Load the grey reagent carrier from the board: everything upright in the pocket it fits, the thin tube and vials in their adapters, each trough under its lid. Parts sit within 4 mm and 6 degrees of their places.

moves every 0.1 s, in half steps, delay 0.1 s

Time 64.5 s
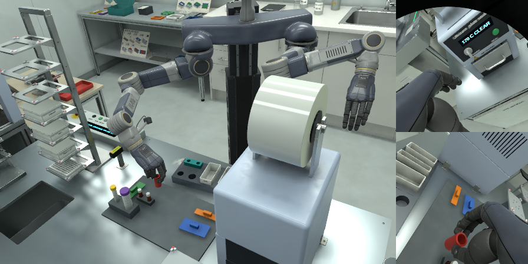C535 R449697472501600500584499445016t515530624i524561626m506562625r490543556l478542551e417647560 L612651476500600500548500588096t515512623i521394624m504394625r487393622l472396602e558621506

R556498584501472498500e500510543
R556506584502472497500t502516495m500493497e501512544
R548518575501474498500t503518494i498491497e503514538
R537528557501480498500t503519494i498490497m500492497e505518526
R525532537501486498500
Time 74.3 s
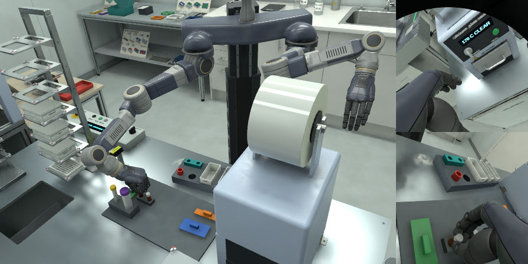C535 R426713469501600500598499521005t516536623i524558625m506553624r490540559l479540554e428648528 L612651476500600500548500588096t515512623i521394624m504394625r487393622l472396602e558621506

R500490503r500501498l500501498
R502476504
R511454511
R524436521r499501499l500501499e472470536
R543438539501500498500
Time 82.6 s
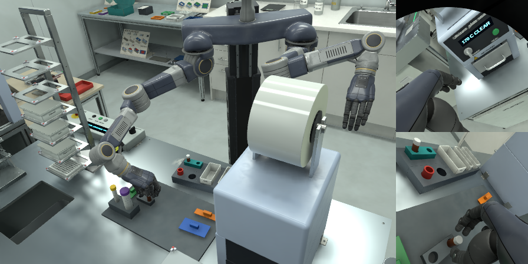C535 R435713463501600500600499495028t515525624i524568626m506568625r490541566l479539559e426651533 L612651476500600500548500588096t515512623i521394624m504394625r487393622l472396602e558621506

R502500504
R502498504
hold
Rt500503500i500495499m500497500
Rt500504500i500494499m500496500
Rt500504500i500495500m500496500
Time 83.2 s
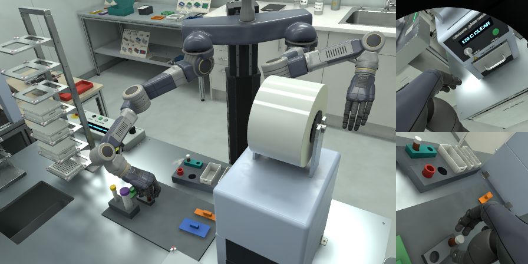C535 R435714463501600500600499495025t515526624i524565625m506567625r490541566l479539559e426651533 L612651476500600500548500588096t515512623i521394624m504394625r487393622l472396602e558621506

Rt500504500i500496500m500496500
Rt500503500i500496500m501496500
Rt500503500i500495500m501496500
Rt500503500i500496500m500496500
Rt500504500i500497500m500496500
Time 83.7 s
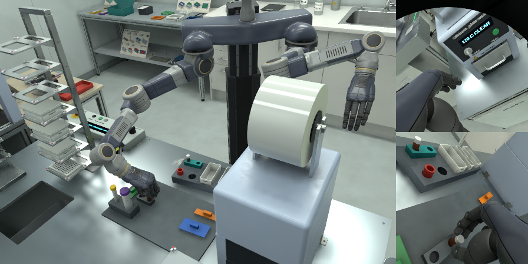C535 R435714463501600500600499495013t515531624i524558625m507561625r490541566l479539559e426651533 L612651476500600500548500588096t515512623i521394624m504394625r487393622l472396602e558621506

Rm500496500
Rt500501500i500499500m500501500
Rt500507498i499496499m500498499r500500499l500500499
Rt501515495i498492497m499494497r500500497l500500497
Rt502516494i498491496m499493496
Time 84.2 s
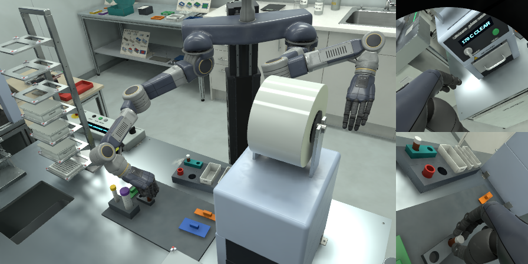C535 R435714463501600500600499495008t515534624i524557625m506558625r490541565l479539559e426651533 L612651476500600500548500588096t515512623i521394624m504394625r487393622l472396602e558621506

Rt502514495i498492497m499494497r500500497
Rt502515495i498491497m500493497r500500497l501501498
Rt502514495l501501498
Rr500500497l501501498
R502496501r500500497l500500498
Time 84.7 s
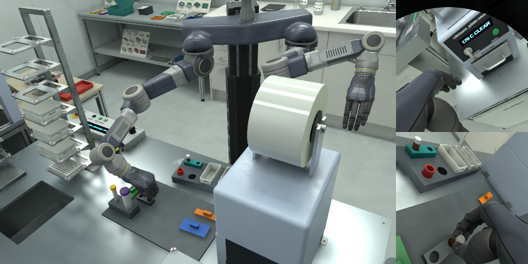C535 R435714463501600500600499495006t515535624i523556625m506557624r490540561l479540555e426651533 L612651476500600500548500588096t515512623i521394624m504394625r487393622l472396602e558621506

R502484501
R505468504t501514495r500501497l500500498
R516448515e484478523
R531434529e476476537
R550442549t501515495i498490496r499501499l500501499e473484558
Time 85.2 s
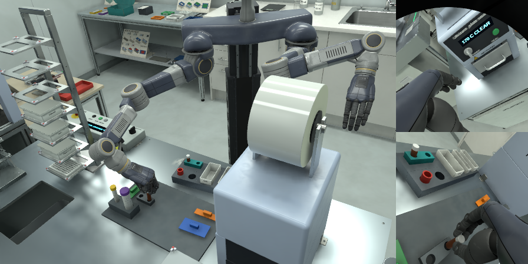C535 R437705465500600500600500495006t515536624i523556625m506557624r490541557l479540552e422647538 L612651475500600500548500588096t515512623i521394624m504394625r487393622l472396602e558621506

R568458563498500499500t502517494m500492497e475496569
R576474569498500496500t502518494i498489496r499501499e480506568
R579484571t502520492i498488495m499490495r500501499l500501499e487510563
R582490571t502521492e492512557
R582494571500500497500t502520492m499490495e495512552
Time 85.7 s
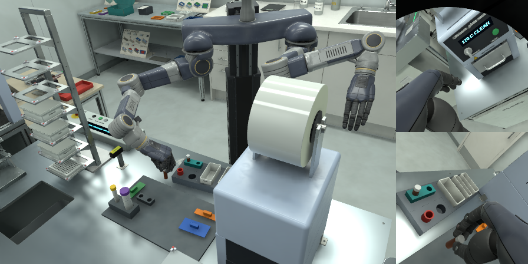C535 R456697482501600499600498495005t515536624i524555625m506557625r490542556l478542551e417647557 L612651476500600500548500588096t515512623i521394624m504394625r487393622l472396602e558621506

R579496571e498514552
R577498570499500494500e501514544
R571502565
R561506555
R543512539
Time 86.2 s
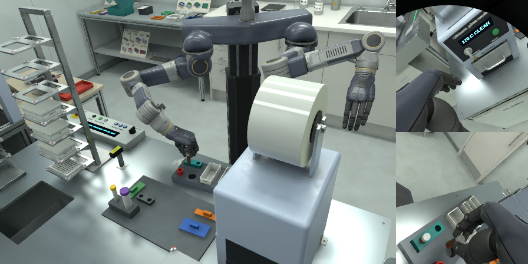C535 R476697501504600498600496495005t515536624i524555625m506557625r490543556l478542551e417651569 L612651476500600500548500588096t515512623i521394624m504394625r487393622l472396602e558621506

R527516524t502519493i497490496m500491496
R511516511
R504514505
R502510501t502518494m499491496
R502506501t502517494
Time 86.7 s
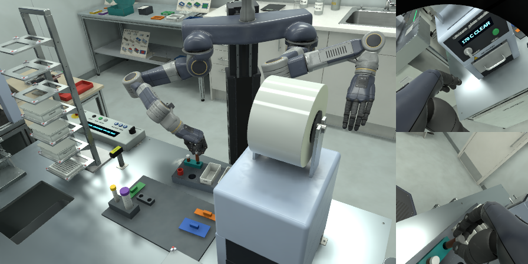C535 R481701505504600499600496495005t515536624i523555625m506557625r490543556l478542551e418654571 L612651476500600500548500588096t515512623i521394624m504394625r487393622l472396602e558621506

Ri498490496m499492496
hold
Rt502516494
hold
hold
R502502501503500500500
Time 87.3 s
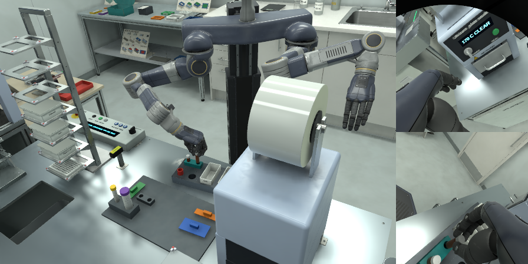C535 R481702505504600499600496495005t515536624i523555625m505557625r490543556l478542551e418654571 L612651476500600500548500588096t515512623i521394624m504394625r487393622l472396602e558621506

R504506501t502517494
R504508501503500500500e499498492
R502510501e499498494
R500510503
R500510503
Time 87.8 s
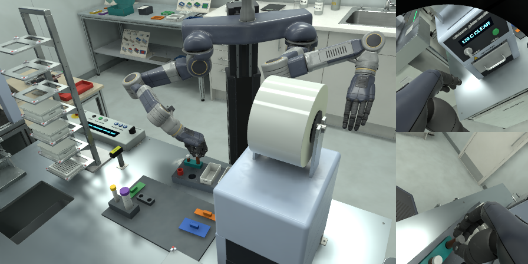C535 R482704505505600501600495495005t515536624i523555625m505557625r490543556l478542551e418654570 L612651476500600500548500588096t515512623i521394624m504394625r487393622l472396602e558621506

R502510501
R502510501
R502508501
R502508501
R503510502
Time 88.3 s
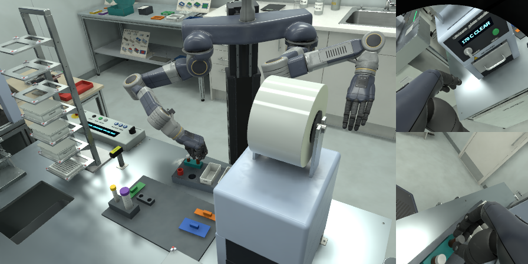C535 R481707505505600501600495495005t515536624i523555625m505557625r490543556l478542551e419656570 L612651476500600500548500588096t515512623i521394624m504394625r487393622l472396602e558621506

R502510504
R500508503
hold
hold
Rt501514495i498491496m500494497
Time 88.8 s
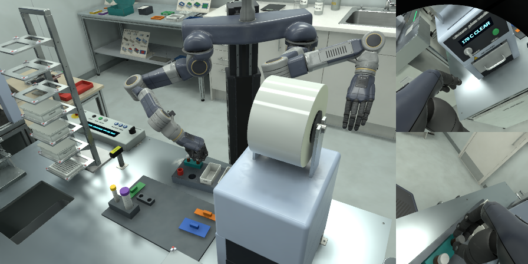C535 R481709505505600501600495495006t515535624i523555625m505557625r490543556l478542551e419657571 L612651476500600500548500588096t515512623i521394624m504394625r487393622l472396602e558621506

Rt500505498i499497499m500498499
Rt500499500i500501500m500501500
Rt500498500i500502500m500502500
Rt500497500i500503500m500503500
Rt500496500i500504500m500504500
Rt500494500i500509500m500507500r500498503l500499501
Rt500496500i500507500r500498506l501498505
Rr500499505l500498504
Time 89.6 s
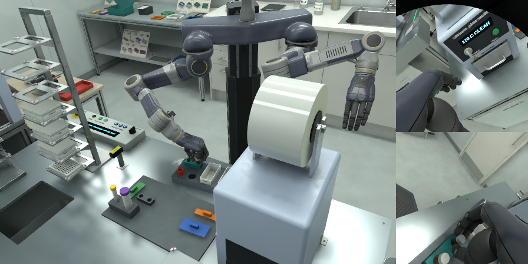C535 R481709505505600501600495495019t515529624i523563625m505564625r490541557l478541551e419657571 L612651476500600500548500588096t515512623i521394624m504394625r487393622l472396602e558621506

Rm501501500r500500503l501499506
Rr500500502
R502490501m501500501r500500502l501499504
R502480501r500500502l500500502
R503476502r500500502
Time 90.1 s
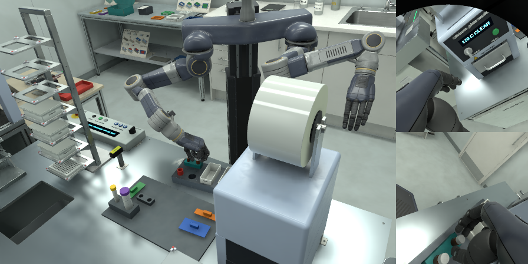C535 R481708505505600501600495495023t515528624i523566625m506566625r490541563l479539559e419656571 L612651476500600500548500588096t515512623i521394624m504394625r487393622l472396602e558621506

R503476502r500500502l500500501
R503484502r500500502
hold
hold
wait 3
R500500500
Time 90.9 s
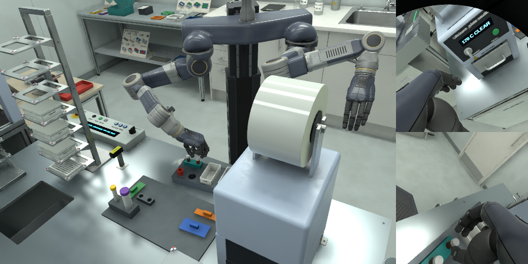C535 R482704505505600501600495495023t515528624i523566625m507566626r490541566l479539560e418655570 L612651476500600500548500588096t515512623i521394624m504394625r487393622l472396602e558621506

hold
hold
hold
R499484502t500492501i500508500m500508500e495486496
R494468495500504500500t500488501i500512500m500512500
R476454479500510500500
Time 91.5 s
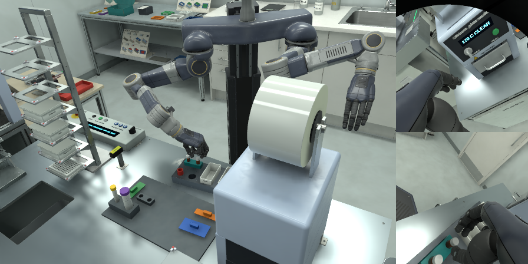C535 R481702504505600501600495495030t515524624i523570625m507570626r490541566l479539560e418653570 L612652476500600500548500588096t515512623i521394624m504394625r487393622l472396602e558621506

R453448463499518502500
R436454448500524503500e493470487
R425464440502526501500e493472482
R422474434500528500500e496480479
R419482435499530502500e497484478
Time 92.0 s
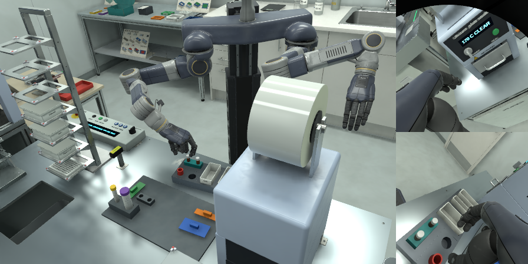C535 R465690491504600500597496475047t515516625i523578625m507578626r490541566l479539560e416646567 L612651476500600500548500588096t515512623i521394624m504394625r487393622l472396602e558621506

R419488435500530503500e498486473
R420490433499530504500e500488464
R420492433499530504500e501486463
R419494435500530503500e502484458
R417498434500530503500e506490454
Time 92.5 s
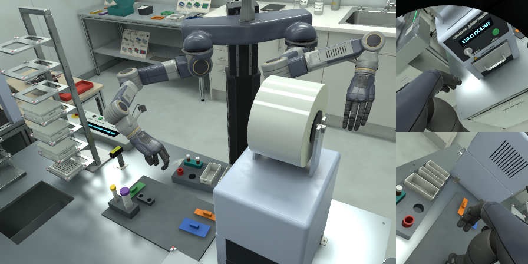C535 R442688472502600500585498448047t515516625i523578625m507578626r490541566l479539560e416642558 L612651476500600500548500588096t515512623i521394624m504394625r487393622l472396602e558621506

R420500433499530504500e508490448
R425504437499528504500e510490447
R432508445500524503500e514496445
R452510460499518502500e512498459
R473512479499510502500
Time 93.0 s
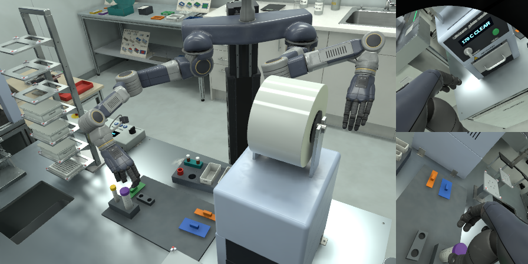C535 R421689454501600500570499428047t515516625i523578625m507578626r490541566l479539560e419640544 L612651476500600500548500588096t515512623i521394624m504394625r487393622l472396602e558621506

R488508493
R500502500499502502500
R503498502
hold
hold
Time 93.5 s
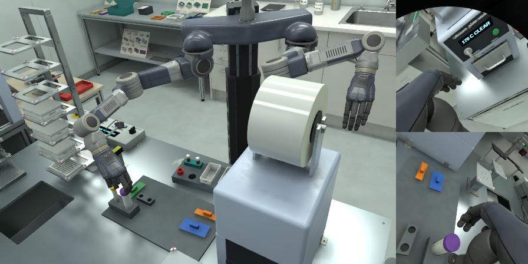C535 R418691452501600500567499426047t515516625i523578625m507578626r490541566l479539560e419641543 L612651476500600500548500588096t515512623i521394624m504394625r487393622l472396602e558621506

R503504502
R503510502
R503520502500498503500
R503526502
R503522502
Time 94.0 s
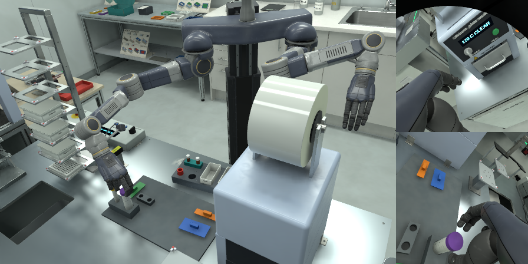C535 R418695452500600500568500426047t515516625i523578625m507578626r490541566l479539560e420643543 L612651476500600500548500588096t515512623i521394624m504394625r487393622l472396602e558621506

R503514502
hold
hold
hold
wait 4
R502496504t500508500i500492500m500491500
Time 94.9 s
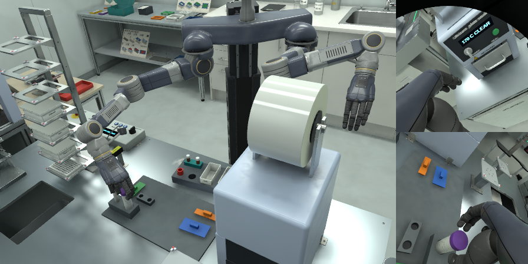C535 R419697452500600500568500426047t515516625i523578625m507578626r490541566l479539560e420644543 L612651476500600500548500588096t515512623i521394624m504394625r487393622l472396602e558621506

Ri500488500m500488500
Rt500507500m500492500
R502498501t500506500m500495500
Rt500504499i500499500m500497499
Rt501514496i500495498m499493497r500500498l500500498
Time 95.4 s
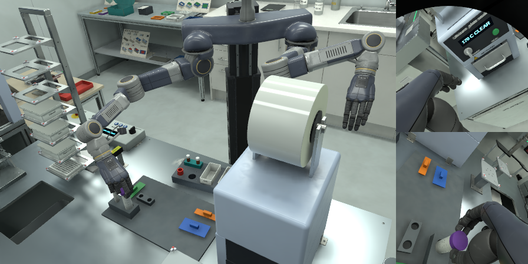C535 R418697453500600500568500426029t515523625i523567626m507568626r490541566l479539560e420644543 L612651476500600500548500588096t515512623i521394624m504394625r487393622l472396602e558621506

Rt502522493i499491497m499489495r500500497l501500497
Rt502522493i499490497
Rt502522493i498489497m500489496r500500497l501501497
Rt502522493r500500497
Rl501500498
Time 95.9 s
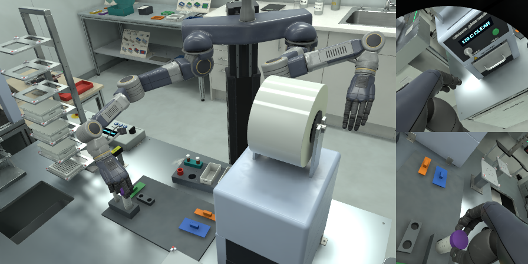C535 R418697453500600500568500426026t515526624i523567625m506567625r490541561l479540556e420644543 L612651476500600500548500588096t515512623i521394624m504394625r487393622l472396602e558621506

Rm500488496r500500497l500500498
hold
R503490502r500501497l500500498
R503478502
R506460505t501521494l500501498
R514442511e491466511
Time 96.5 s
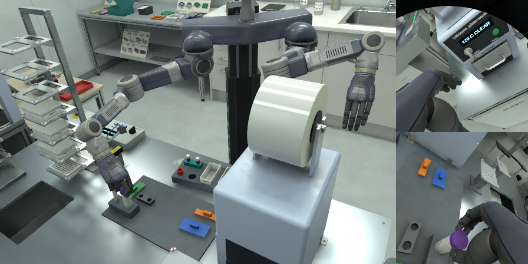C535 R419694453500600500568500426026t515526624i523567625m506567625r490541557l479540553e419642544 L612651476500600500548500588096t515512623i521394624m504394625r487393622l472396602e558621506

R534440524m499489496r499501499e487466530
R562460541
R581478552t501520494i499490497l500501499
R586490556
R586494556e493496555
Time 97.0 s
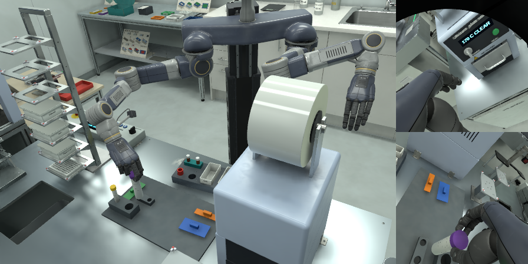C535 R433684462499600500567501426026t515526624i523567625m506567625r490542556l478541551e416638557 L612651476500600500548500588096t515512623i521394624m504394625r487393622l472396602e558621506

R587496555500500497500e495492549
R587498555e497496543
R587500557e498492539
R587498557
R586500556
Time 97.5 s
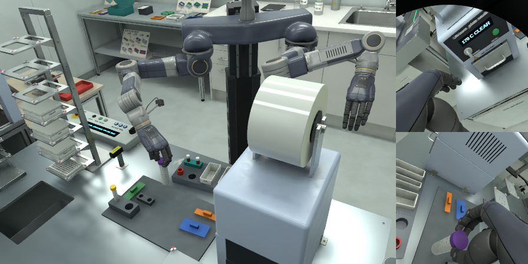C535 R457684477500600500567500426026t515526624i524567625m506567625r490542556l478542551e415635569 L612652476500600500548500588096t515512623i521394624m504394625r487393622l472396602e558621506

R579502551
R567506544e499492514
R550510534e498490509
R531512522
R519514512
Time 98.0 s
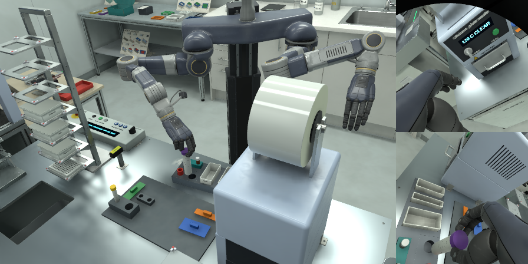C535 R474686489500600500567500426026t515526624i524567625m506567625r490542556l478542551e415634573 L612652476500600500548500588096t515512623i521394624m504394625r487393622l472396602e558621506

R508514503
R503512502t500519495r500501499
R500506503
R500502503
hold
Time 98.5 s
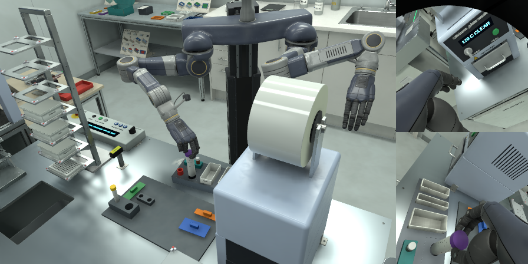C535 R475689489500600500567500426026t514525624i524566625m506567625r490543556l478542551e415635573 L612651476500600500548500588096t515512623i521394624m504394625r487393622l472396602e558621506

hold
hold
R504502501499500502500
R504506501
R504508501499500502500
R502510501
